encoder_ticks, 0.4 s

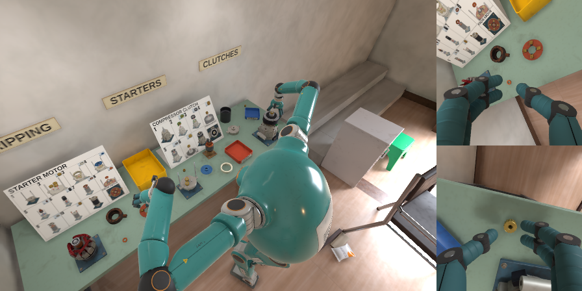R joints 67 107 -93 71 -54 57 -33, 317 -707 41, 0 0 -100, -100 -2 0, 31, tips 0 -25 145, 12 24 146, -12 23 146. L joints 87 110 -58 140 -105 73 -80, 436 361 241, 55 16 -82, -61 -59 -53, 19, tips 0 19 145, 12 -17 146, -12 -17 146. Torso joints 436. Base. Camera -79 554 1087, 39 -56 -73, -82 -58 0
2812,3271,990,2852,1438,2694,1668,31,0,-25,145,12,24,146,-12,23,146,3040,3305,1384,3640,850,2874,1137,19,0,19,145,12,-17,146,-12,-17,146,436,0,0,2048

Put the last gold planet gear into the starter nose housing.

2786,3239,980,2834,1459,2658,1656,31,0,-25,145,12,24,146,-12,24,146,3040,3304,1384,3640,849,2876,1138,19,0,18,145,12,-17,147,-12,-17,146,436,0,0,2048
